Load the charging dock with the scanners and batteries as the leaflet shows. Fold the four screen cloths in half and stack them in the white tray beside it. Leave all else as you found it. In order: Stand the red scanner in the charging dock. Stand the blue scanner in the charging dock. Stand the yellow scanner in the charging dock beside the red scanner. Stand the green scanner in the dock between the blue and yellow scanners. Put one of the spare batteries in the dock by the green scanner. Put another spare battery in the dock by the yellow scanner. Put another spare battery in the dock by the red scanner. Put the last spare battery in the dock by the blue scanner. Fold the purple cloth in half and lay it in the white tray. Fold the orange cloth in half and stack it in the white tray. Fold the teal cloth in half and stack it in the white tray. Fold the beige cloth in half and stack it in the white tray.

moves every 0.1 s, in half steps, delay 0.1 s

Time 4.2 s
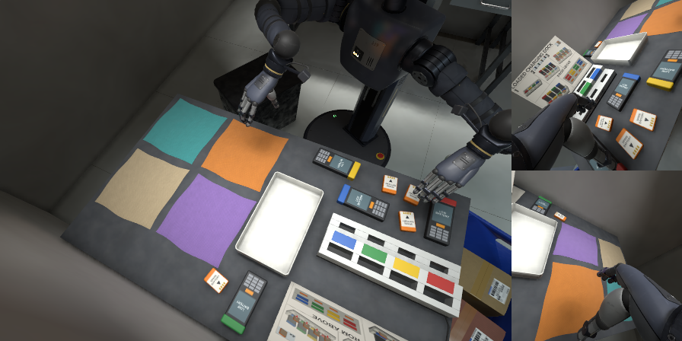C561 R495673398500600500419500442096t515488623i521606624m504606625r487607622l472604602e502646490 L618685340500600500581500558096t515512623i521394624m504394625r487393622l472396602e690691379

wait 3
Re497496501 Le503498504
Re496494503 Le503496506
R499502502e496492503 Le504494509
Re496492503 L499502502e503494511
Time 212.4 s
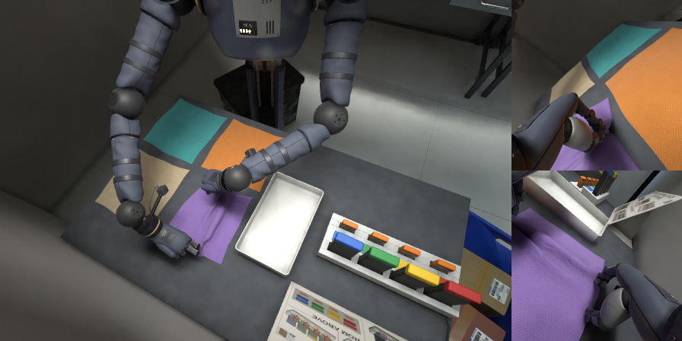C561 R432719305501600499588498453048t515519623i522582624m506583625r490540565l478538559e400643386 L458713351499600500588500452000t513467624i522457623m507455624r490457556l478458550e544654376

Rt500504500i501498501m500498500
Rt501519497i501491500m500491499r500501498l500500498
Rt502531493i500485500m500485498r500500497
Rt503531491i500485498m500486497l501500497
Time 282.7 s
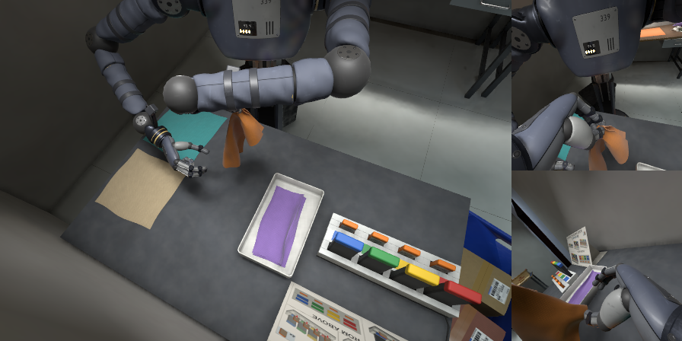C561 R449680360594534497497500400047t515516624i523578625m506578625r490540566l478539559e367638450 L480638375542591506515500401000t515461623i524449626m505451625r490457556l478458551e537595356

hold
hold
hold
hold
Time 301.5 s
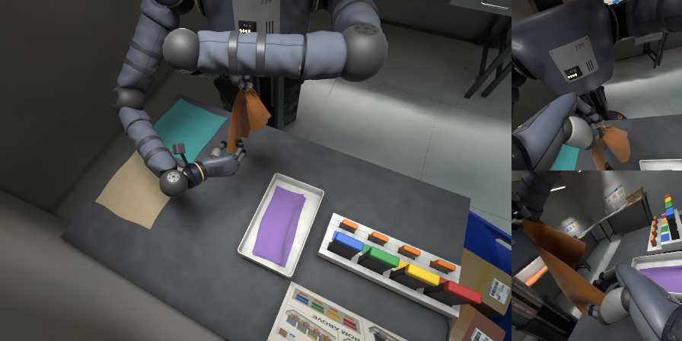C561 R474672370522534591597500476014t515529624i523559625m506556626r490540566l478539559e396649395 L487625380534594496488500401000t516461623i524449626m505451625r490457556l478458551e542585356

Rt500505500i500495500m500494499
Rt500505500i500495500m500494499
Rt500505500i500494500m500495500
Rt500505500i500494499
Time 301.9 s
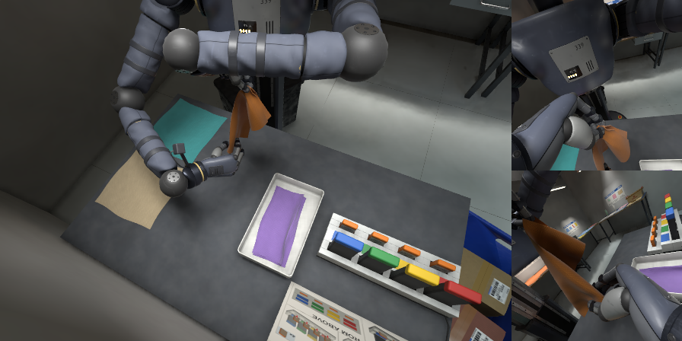C561 R474672370522534591597500476002t515535625i524554626m507549625r490540566l478539559e396649395 L487625380534594496488500401000t516461623i524449626m505451625r490457556l478458551e542585356

Rt500506500i500494499
Rt500508500
Rt500508498i499497499m499495497r500500499
Rt501515495i498493497m499492495r500500497l500500498
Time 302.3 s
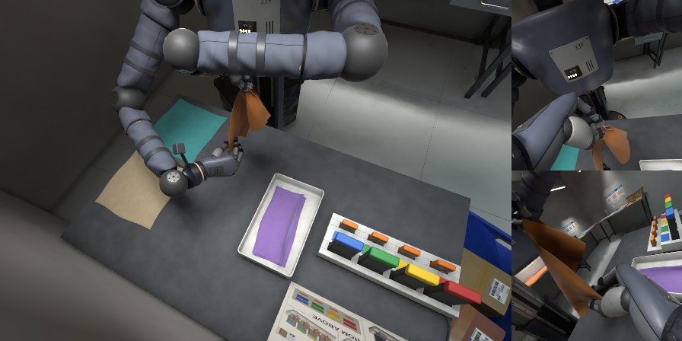C561 R474672370522534591597500476000t515535626i525550626m507550627r490540566l478539559e396649395 L487625380534594496488500401000t516461623i524449626m505451625r490457556l478458551e542585356

Rt502521492i496490496m498488493l501500497
Rt502523492i497490496r500500497
Rt502522492r500500497l501501497
Rr500500497
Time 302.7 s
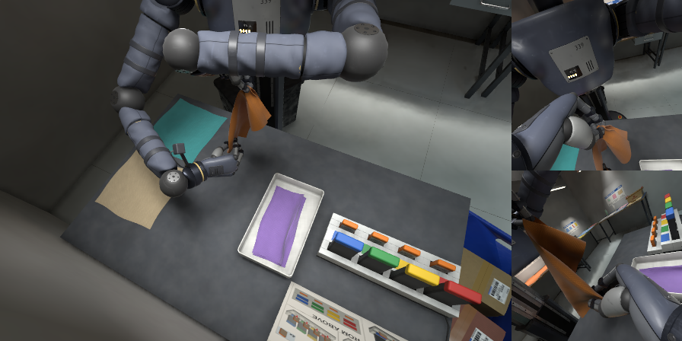C561 R474672370522534591597500476000t516537625i524550626m504548626r490540563l479539557e396649395 L487625380534594496488500401000t516461623i524449626m505451625r490457556l478458551e542585356

Rr500500497l501501498
Rr500500497l500500498
Rl500500498
Rr500501497l500500498
Rl500501498
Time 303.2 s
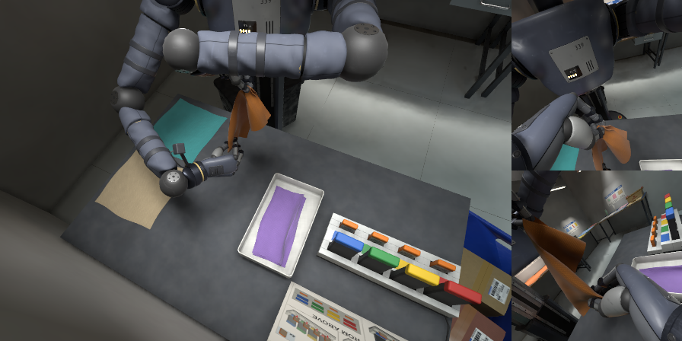C561 R474672370522534591597500476000t516538625i525550626m504547626r490540559l479540553e396649395 L487625380534594496488500401000t516461623i524449626m505451625r490457556l478458551e542585356

hold
Rr499501499
Rl500501499
Rr499501499
Rr500501499
Rr500502499
hold
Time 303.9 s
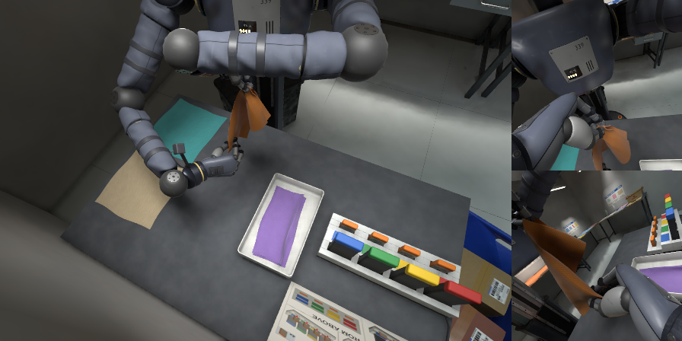C561 R474672370522534591597500476000t516538625i525550626m504547626r490542556l478542551e396649395 L487625380534594496488500401000t516461623i524449626m505451625r490457556l478458551e542585356

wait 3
R498500495495500502500 L500502500500496500500
R495500488492502502500 L501504498499490502500
R493500483486502504500 L501510498498486504500
R492502477480502507500 L499512497497484505500
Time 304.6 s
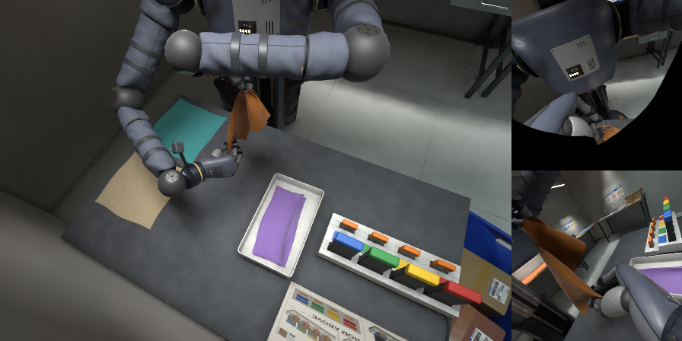C561 R473673368522538590597500476000t516538625i525550626m504547626r490543556l478542551e395648395 L487625380533594497493499400000t516461623i524449626m505451625r490457556l478458551e543585356

R491502475479502509500 L499514497497482505500
R490504476480504507500 L501514498497480505500
R490504476480504507500 L500516500497480505500
R490502476478504506500 L500518500497480505500
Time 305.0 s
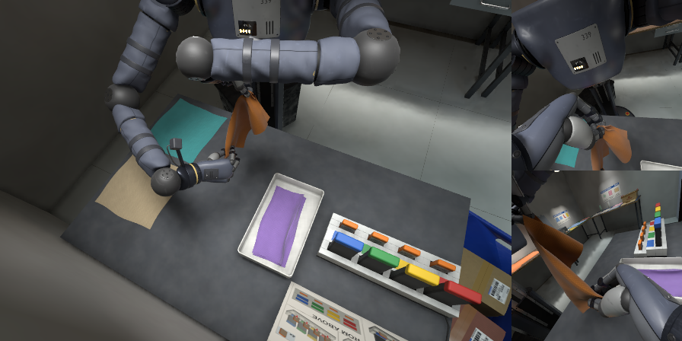C561 R471674363522552582596502473000t516538625i525550626m504547626r490543556l478542551e394646393 L487629380530595499507497400000t516461623i524449626m505451625r490457556l478458551e547587355

R490502476478502506500 L500520500497480505500e528504499
R490502476480502507500 L500520500497482505500e525502500
R491502475480504507500 L500520500496482507500
R490504476480504507500 L499524502496482507500
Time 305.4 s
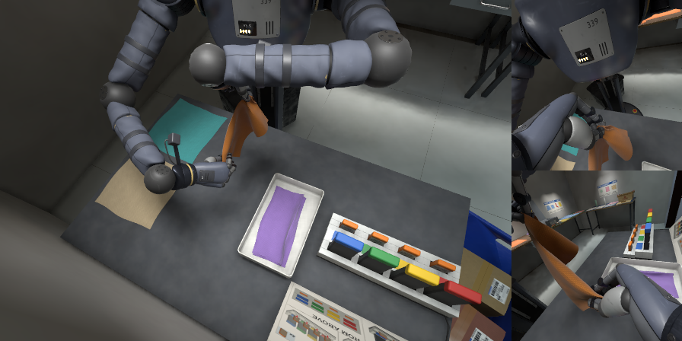C561 R469675357520565573596503471000t516538625i525550626m504547626r490543556l478542551e392643392 L486633380526596501521495402000t515461623i524449626m505451625r490457556l478458551e552588355

R490504476479502509500 L499524502499480506500
R492502477479502509500 L499526502499480506500
R492502477480504507500 L498528499497480505500
R492504477478504506500 L498528499497482505500
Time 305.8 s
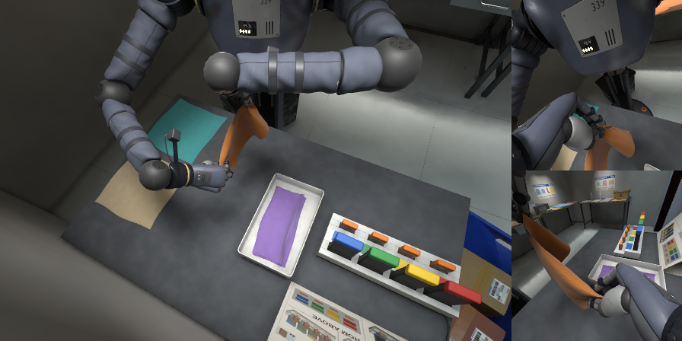C561 R467676352517577562595504469000t516538625i525550626m504547626r490543556l478542551e390640392 L486639380522598503535495406000t515461623i524449626m505451625r490457556l478458551e558591355

R490504476478504506500 L498528499497482505500
R490504476480502507500 L496530500497480505500e521506503
R490504476480502507500 L496532498497480505500
R492504477480504507500 L496532498496482507500
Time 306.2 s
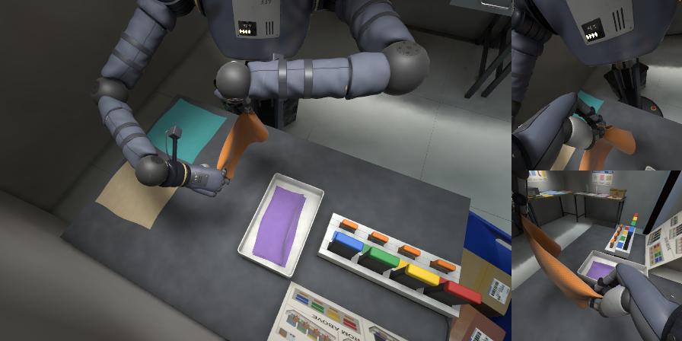C561 R464677346514586549594504466000t516538625i526550626m504547626r490543556l478542551e388639392 L485645380518598504548494413000t515461623i524449626m505451625r490457556l478458551e563594355

R492504477480504507500 L496534495496482507500
R492504477480502507500 L494534494497480505500
R490504476478502506500 L494534494497480505500
R491504479478504506500 L494534494497480505500
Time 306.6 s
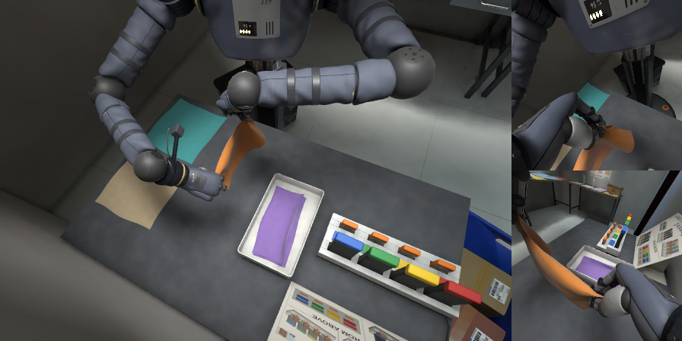C561 R462679340510593536593504463000t516538625i526550626m504547626r490543556l478542551e387637393 L484652379514599504560495420000t515461623i524449626m505451625r490457556l478458551e567597356

R491504479479504509500 L493534492497480505500
R492506477479504509500 L491536491496482507500
R490504476480504507500 L492536489496482507500e516512504
R490504476480502507500 L492534489497480505500e510506503
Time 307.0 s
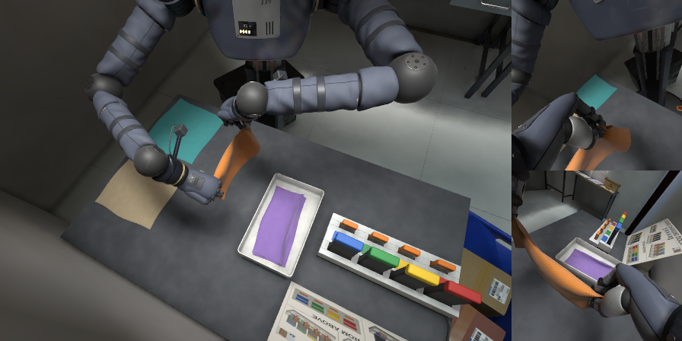C561 R460680335505598521592503460000t516538625i526550626m504547626r490543556l478542551e385636393 L482660377509600503571496430000t515461623i524449626m505451625r490457556l478458551e570601356

R492504477478502506500 L491534488497480505500
R494506478478502506500 L492534486497482505500
R492506477480504507500 L491534484497482505500
R492506477480504507500 L489534483496480507500
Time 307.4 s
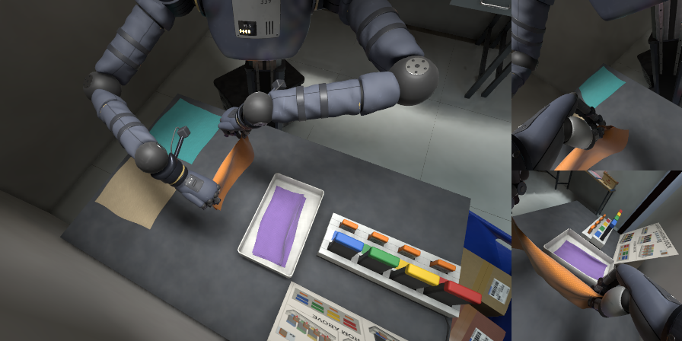C561 R458681329501600505591502458000t516538625i526550626m504547626r490543556l478542551e384636395 L480667374505600502580497440000t515461623i524450626m505451625r490457556l478458551e572604357

R492506477480504507500 L489532483496480507500
R491506479480502507500 L491530484497482505500
R492506485483502507500 L492524486498486504500
R495502488488502505500 L494516490498490504500
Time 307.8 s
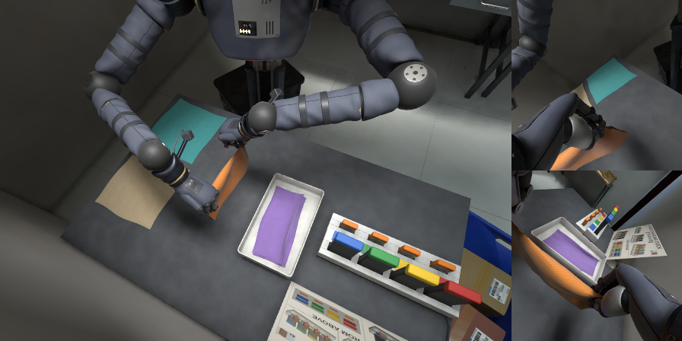C561 R456682324495599491590500456000t516538625i526550626m504547626r490543556l478542551e383636396 L478674370501600501588500452000t515461623i524450626m505451625r490457556l478458551e574607358

R497500494 L497508496
L500504500497498501500
L500500500
hold
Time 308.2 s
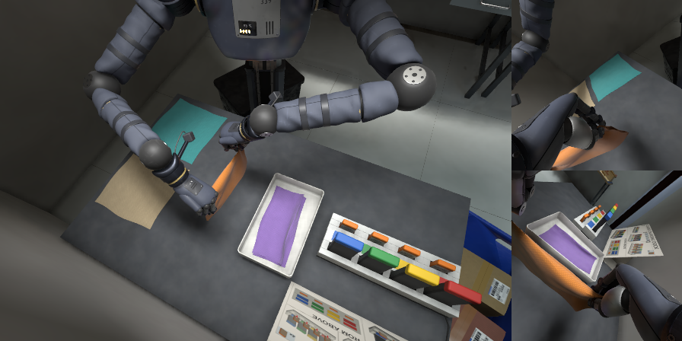C561 R455683323493599488589500455000t516538625i526550626m504547626r490543556l478542551e383636396 L477676369500600500589500455000t515461623i524450626m505451625r490457556l478458551e574609358

hold
hold
hold
R503502499 L503502499
R506508497498500499500 L507508495
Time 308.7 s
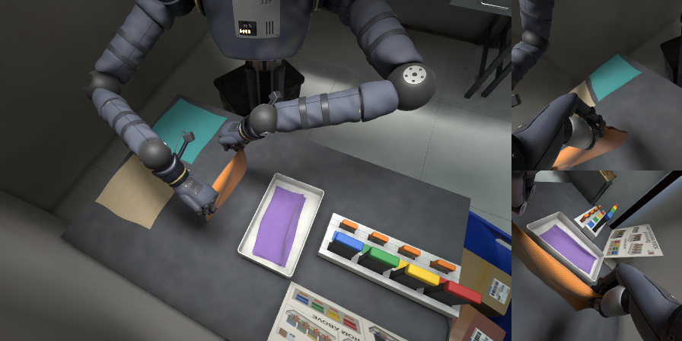C561 R455683323493599488589500455000t516538625i526550626m504547626r490543556l478542551e383636396 L477676369500600499589500455000t515461623i524450626m505451625r490457556l478458551e574608358

R512516491497500501500 L513518489
R517522486 L519524485
R522526485497500501500 L524528481
R525526484496500503500 L527530480e519510508
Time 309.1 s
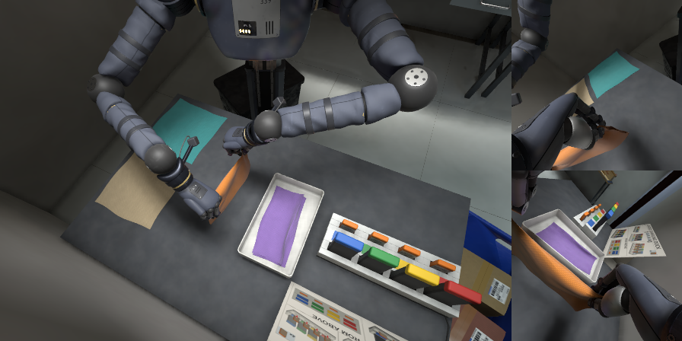C561 R458686320493599487589500455000t516538625i526550626m504547626r490543556l478542551e385638395 L480680367500600499589500455000t515461623i524450626m505451625r490457556l478458551e576611359

R523526483496500503500 L527530480
R523526483497500501500 L527526480
R525526484497500501500 L528526481
R526524482495500502500 L529526480
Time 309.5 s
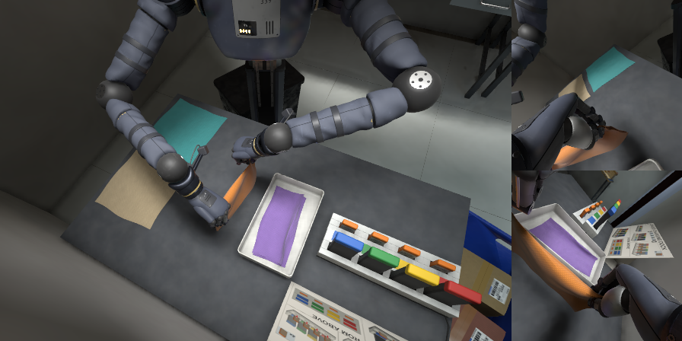C561 R463692317492599485589500455000t516538625i526550626m504547626r490543556l478542551e391641392 L486686362500600500589500455000t515461623i524450626m505451625r490457556l478458551e580614361

R527524483 L531526481
R526522485496500503500 L531526481
R526522485496500503500 L531524481
R527522483495500502500 L533522481
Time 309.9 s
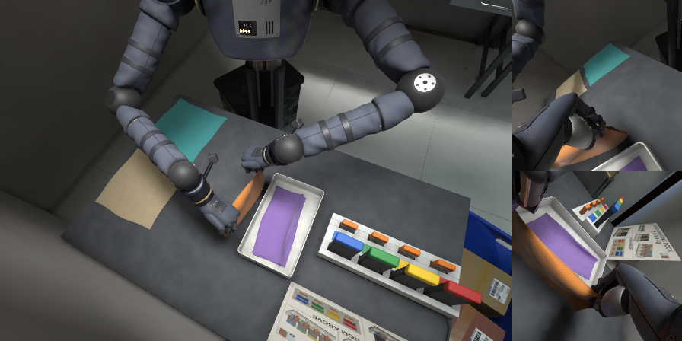C561 R469697313491598482589500455000t516538625i526550626m504547626r490543556l478542551e397644389 L492692358500600499589500455000t515461623i524450626m505451625r490457556l478458551e584617363

R529520484 L533520481
R530518482496500503500 L534520480
R530518482496500503500 L536520481e516502509
R531518485495500502500 L535520482
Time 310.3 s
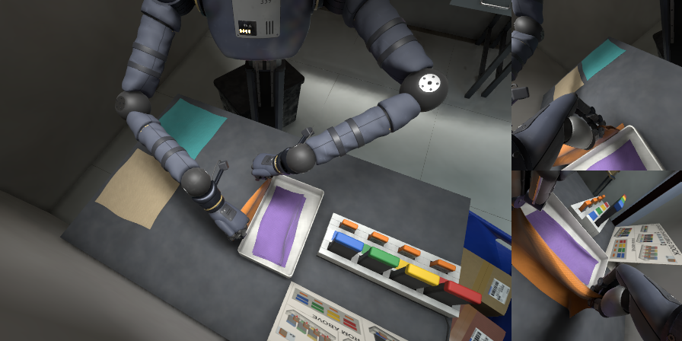C561 R475701309489597479590500455000t516538625i526550626m504547626r490543556l478542551e404646386 L499696354500600500589500455000t515461623i524450626m505451625r490457556l478458551e588620366

R531518485 L535520482
R531518485497500501500 L534522484
R531516485 L535520482
R534516484 L535522482
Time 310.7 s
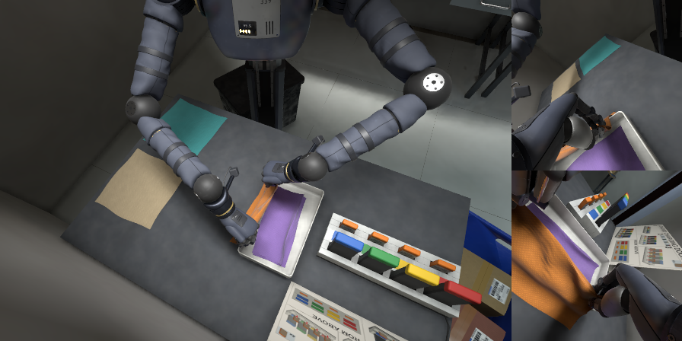C561 R481705306489597477590500455000t516538625i526550626m504547626r490543556l478542551e411648384 L507701350500600499589500455000t515461623i524450626m505451625r490457556l478458551e592621368

R534516484 L535522482
R532516483 L534524484
R531518485 L534524484
R531518485 L531524485
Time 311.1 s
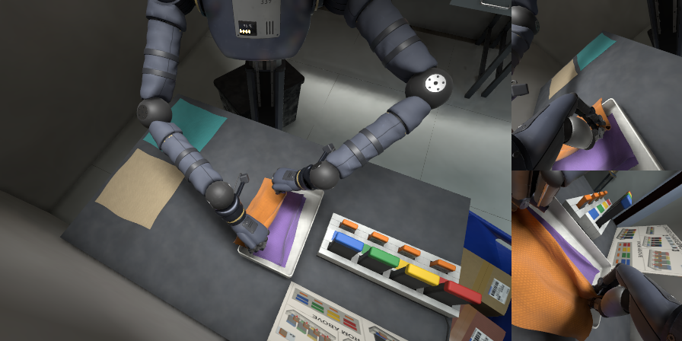C561 R488709302488597477590500455000t516538625i526550626m504547626r490543556l478542551e419648381 L514705347500600499589500455000t515461623i524450626m505451625r490457556l478458551e594624371

R528518486 L531526485
R529518484 L532526483
R531518485 L534526484e503506504
R534514484 L534524484
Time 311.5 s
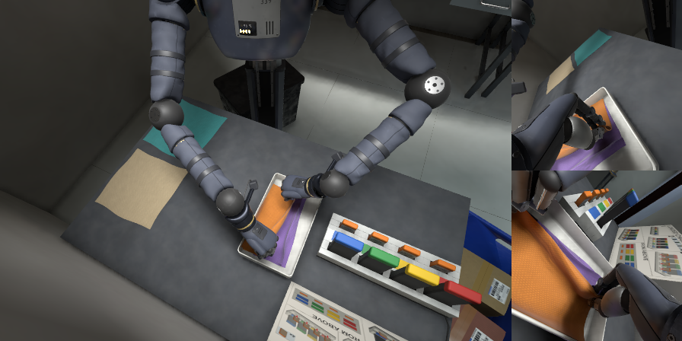C561 R495713299489597477590500455000t516538625i526550626m504547626r490543556l478542551e428648379 L521711343500600500589500455000t515461623i524450626m505451625r490457556l478458551e595627373

R534510484 L532520483
R527506488 L527516488
R518506492 L518512492
L509506496
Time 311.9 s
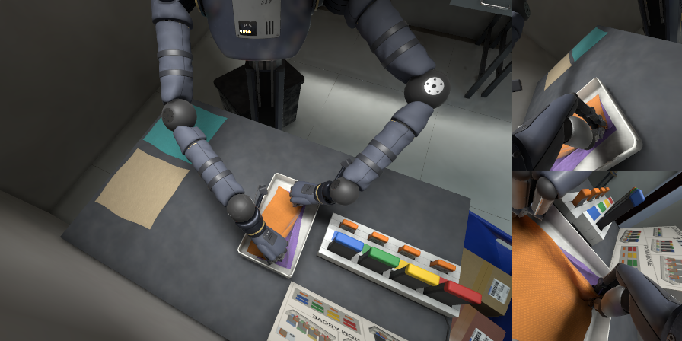C561 R501715296488597477590500455000t516538625i526550626m504547626r490543556l478542551e438647377 L527715340500600499589500455000t515461623i524450626m505451625r490457556l478458551e596628374

hold
hold
R500500500
Lt502483494
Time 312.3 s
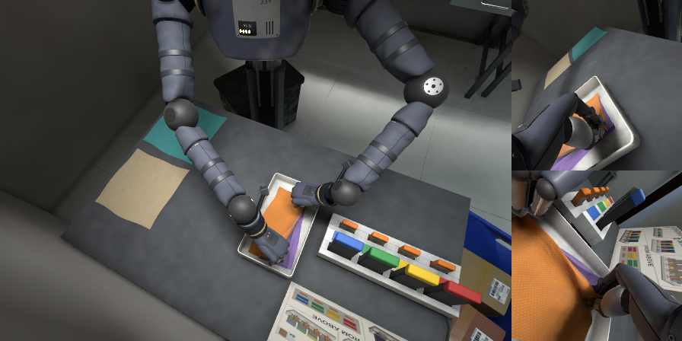C561 R502715295489597477589500455000t516538625i526550626m504547626r490543556l478542551e440647377 L528715340500600499589500455000t515461623i524450626m505451625r490457556l478458551e596628374

Rt500513495i497495498m502497497r500499502l500499501 Lt501489496i498505497m501503497r500501502l500501501
Rt499501498i499507501m502507499r500499504l501499503 Lt500500499i500493500m501493499r500501503l501502506
Rt499493499i500511500m502515500r500496507l501498507 Lt500508501i499494499m501487500r500502508l500501506
Rt498491500i500513500m500515500r500498508l500499505 Lt499511502i500488500m500487501r500501505l501501507
Ri499511499m500511500l500499503 Li500491500
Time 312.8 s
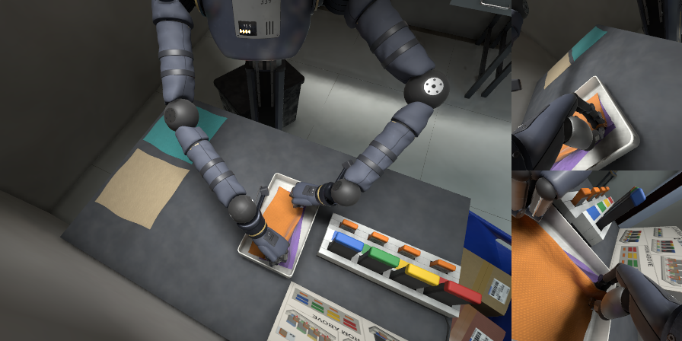C561 R502716295488597477589500455006t516536624i525557626m506557625r490540561l479540555e440647377 L528716340500600499589500455006t515463623i523444625m506442624r490459561l478460556e596628374

Ri499504499m500504500l500500502 Li501494500m500497500r500500502
Rt500499500 Lt500501500r500500502
Ri500499500m500499500r500500501l500500502 Lr500500502
hold
Lr500501501
Rl501500501
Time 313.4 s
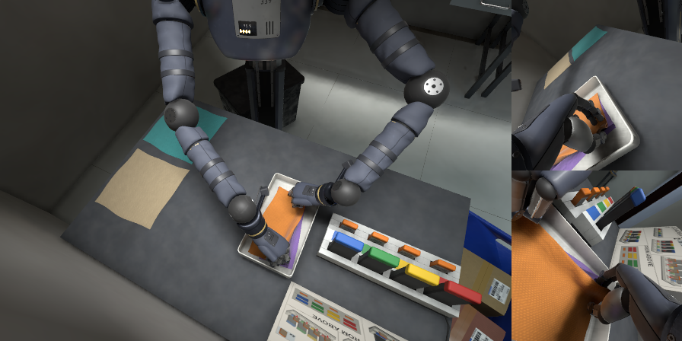C561 R502715295489597477590500455019t515530624i524564625m506563625r490540566l478539559e440647377 L528716340500600499589500455019t515470624i524436625m506437625r490460565l479461559e596628374

Lr500501501
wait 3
R504486497 L500488500
R508474498 L503474499
R512460495 L503462499
R512456495 L502458501
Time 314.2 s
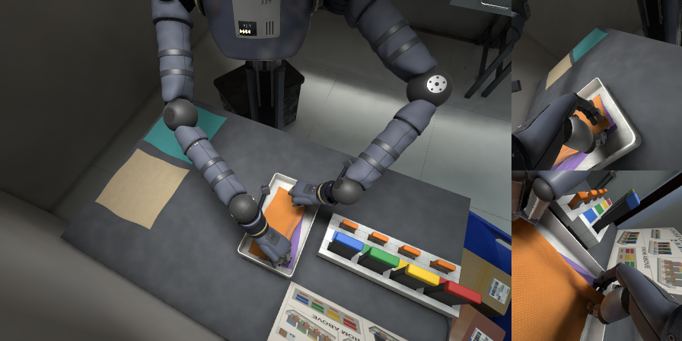C561 R503712295489597477589500455018t515530624i524564625m506563625r490540566l479539560e440646376 L528712340500600499589500455019t515470624i524436625m506437625r490460566l479461559e597627374

R510452494 L500454500
R506452497 L500452500e511472497
R499452502 L499454502e511470497
R492452507e468484492 L495454504
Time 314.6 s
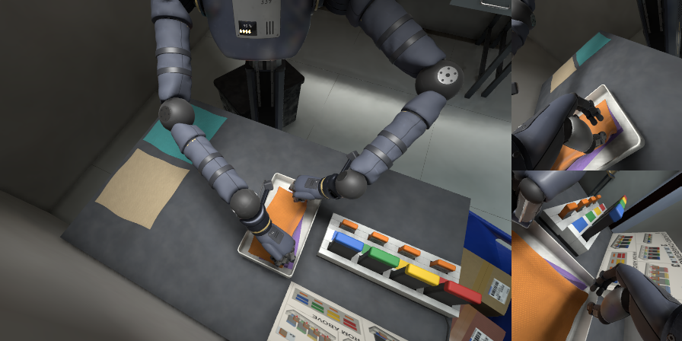C561 R505702294489597477590500455018t515530624i524564625m506563625r490540566l479539560e438643374 L528702339500600499589500455019t515470624i524436625m506437625r490460566l479461559e600622374

R487454511 L491456509
R483456514 L485456510
R477462517500500500500 L482462515
R473462520 L480462516
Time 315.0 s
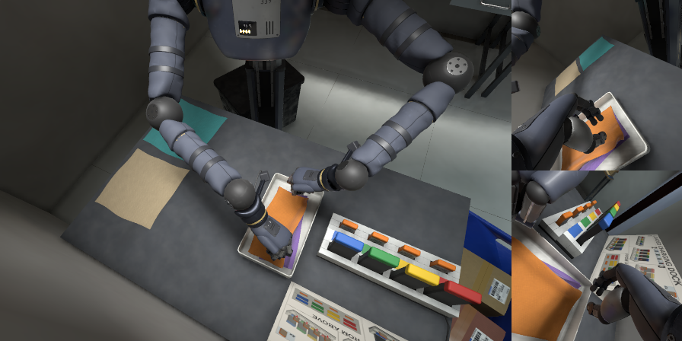C561 R502692296488597477589500455018t515530624i524564625m506563625r490540566l479539560e431640373 L526693341500600499589500455019t515470624i524436625m506437625r490460566l479461559e602617374

R470466522 L478466520
R470470522 L476468519
R474480518 L480474516
R482488513 L484482512
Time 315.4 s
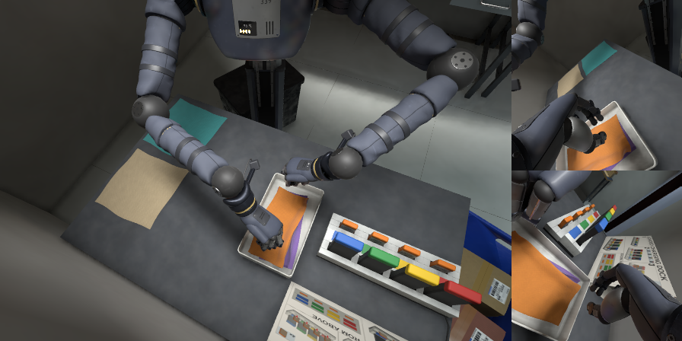C561 R496685301489596476589500455018t515530624i524564625m506563625r490540566l479539560e421640374 L521686345500600499589500455019t515470624i524436625m506437625r490460566l479461559e603614374

R492494507
L499498502
hold
R500500500 L500500500
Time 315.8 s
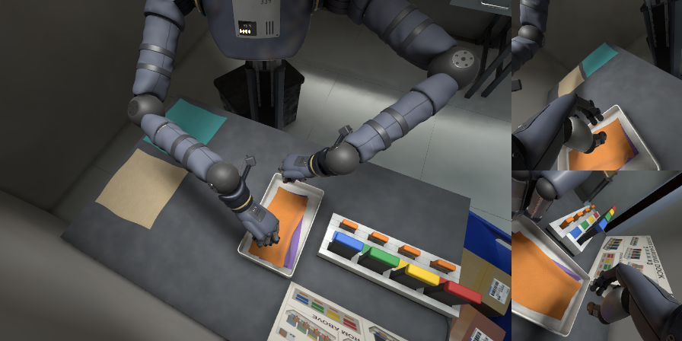C561 R494684302489597477589500455018t515530624i524564625m506563625r490540566l479539560e418640375 L520684347500600499589500455019t515470624i524436625m506437625r490460566l479461559e603613374

B500500499
B500500490
B500500473
R496500500 B500500455
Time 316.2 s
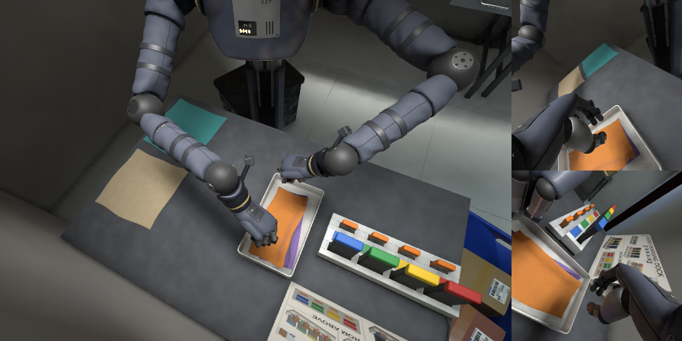C561 R491684302488597477589500454018t515530624i524564625m506563625r490540566l479539560e418640376 L518684346500600499589500453019t515470624i524436625m506437625r490460566l479461559e602613373

L494500499501500498500 B500500443
R493500501 B500500438
B500500441
B500500452
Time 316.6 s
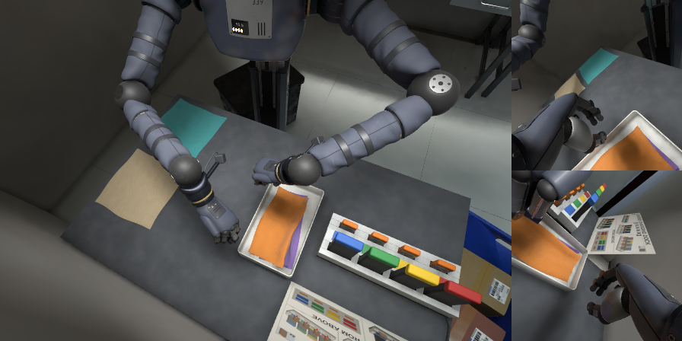C561 R464684305484597479580500440018t515530624i524564625m506563625r490540566l479539560e406640389 L499684344500600500580500439019t515470624i524436625m506437625r490460566l479461559e588613358

B500500469
B500500487
R507500499 L504500500
L504500500
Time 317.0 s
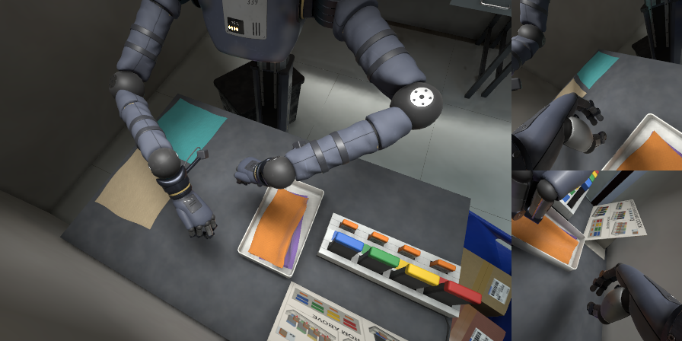C561 R453684308483597481575500434018t515530624i524564625m506563625r490540566l479539560e399640399 L490684344500600500575500433019t515470624i524436625m506437625r490460566l479461559e577613349

hold
hold
hold
R484500516501498498500t500495500i500505500m500506500 L482500520t500506500i500495500m500495500
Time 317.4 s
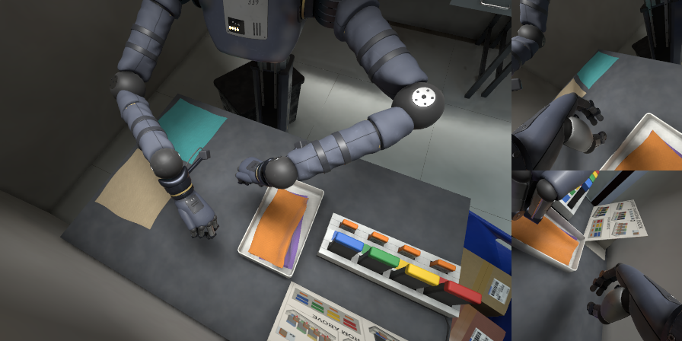C561 R454684308483597481575500434018t515530624i524564625m506563625r490540566l479539560e400640398 L490684344500600500575500434019t515470624i524436625m506437625r490460566l479461559e577613349

R469500536t500486500i500514500m500514500 L466500541500498500500t500514500i500486500m500486500
R452502554504498497500t500478500i500521500m500520500 L450500559500496500500t500521500i500479500m500480500
R446502562505496496500t500474500i500525500m500523501 L442502569500496500500t500521500i500480500m500479500
R444504565505496496500m500518500 L439504574500496500500i500487500e454500484
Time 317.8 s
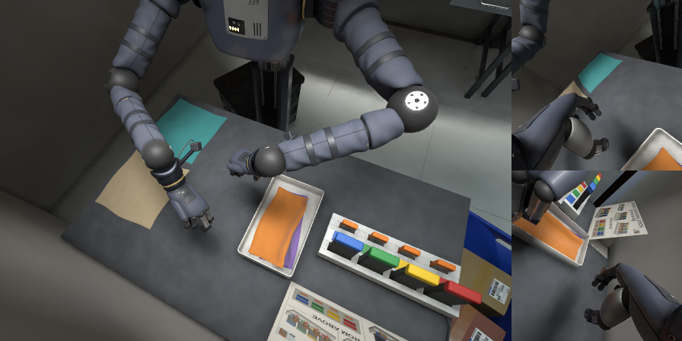C561 R447684316485597482576500435051t515514625i524580625m506580625r490540566l479539560e393641404 L483684353500600500576500435051t515485625i524420625m506420625r490460566l479461559e574614348

R448504567505496496500 L441504575500496500500e450500484
R450506566506496497500 L444504574500496500500e447500485
R450506566505496498500 L445506575502496501500e443504487
R449508568505496498500 L445506577501496503500
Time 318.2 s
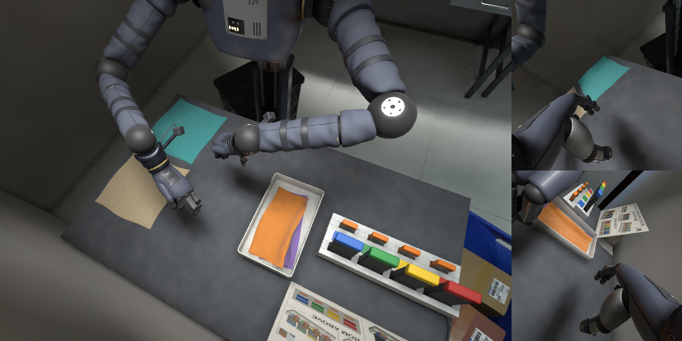C561 R436686331488598484578500437079t515499624i524594625m506594625r490540566l479539560e381641417 L470686369501600500578499437071t515496625i524411625m506411625r490460566l479461559e563614344

R451508569505496496500 L445508577499496502500
R453510570505496496500 L446508578500496500500
R455510571506496497500 L448508579500494500500
R456510572506496497500e462476566 L450510580
